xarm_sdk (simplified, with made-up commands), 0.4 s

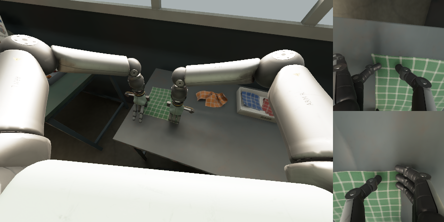R 487 -20 839, 0 0 -100, -97 22 0, 31, tips 0 -25 144, 23 23 147, 0 24 146, -23 24 147. L 537 192 839, 0 0 -100, 98 -22 0, 31, tips 0 25 145, 23 -99 132, 0 -24 147, -23 -103 129. Base. Head 5 56. Camera 126 7 1443, 55 5 -83, 9 -100 0
right.set_servo_cartesian([487.2, -20.1, 839.2, -179.8, 0.2, -102.8])
right.set_gripper_position(210)
right.move_thumb(0.0, -24.8, 144.4)
right.move_index(23.0, 22.8, 146.7)
right.move_middle(0.0, 24.0, 146.4)
right.move_ring(-23.0, 23.6, 146.8)
left.set_servo_cartesian([536.7, 191.6, 839.2, 179.8, -0.1, 77.5])
left.set_gripper_position(209)
left.move_thumb(0.0, 24.8, 144.8)
left.move_index(23.0, -99.3, 132.1)
left.move_middle(0.0, -23.8, 147.1)
left.move_ring(-23.0, -102.5, 128.8)
base.move(0.0, 0.0, 0.0)
head.move(4.9, 56.1)

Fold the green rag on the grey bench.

right.set_servo_cartesian([503.7, -29.3, 872.6, -179.7, 0.0, -102.8])
right.set_gripper_position(208)
right.move_thumb(0.0, -25.0, 144.4)
right.move_index(23.0, 22.9, 146.7)
right.move_middle(0.0, 22.8, 147.1)
right.move_ring(-23.0, 23.8, 147.3)
left.set_servo_cartesian([554.1, 188.0, 873.8, 179.6, -0.1, 77.5])
left.set_gripper_position(213)
left.move_index(23.0, -103.9, 127.6)
left.move_middle(0.0, -23.9, 147.1)
left.move_ring(-23.0, -102.7, 128.6)
base.move(0.0, 0.1, 0.0)
